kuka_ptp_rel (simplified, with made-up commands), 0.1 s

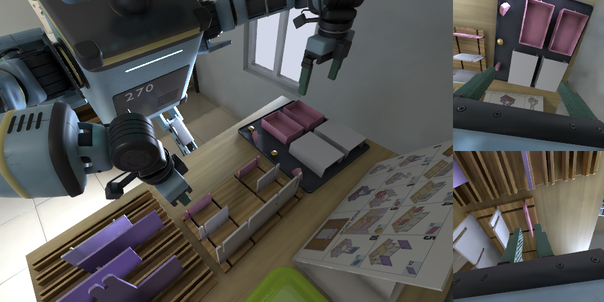R joints 141 44 -111 117 -77 66 158, 459 -145 875, 1 21 -98, -100 0 -1, 22. L joints 143 55 -93 104 -75 100 -136, 495 293 999, 0 -1 -100, 10 99 -1, 110. Torso joints 336. Base. Camera 746 -237 1322, -53 43 -73, 66 75 -4

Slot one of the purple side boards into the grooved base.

R: PTP_REL {A1 1.20, A2 2.91, A3 -0.74, A4 1.32, A5 -0.97, A6 2.78, A7 -1.00}
L: PTP_REL {A1 0.00, A2 0.08, A3 0.01, A4 0.04, A5 0.00, A6 -0.01, A7 -0.04}
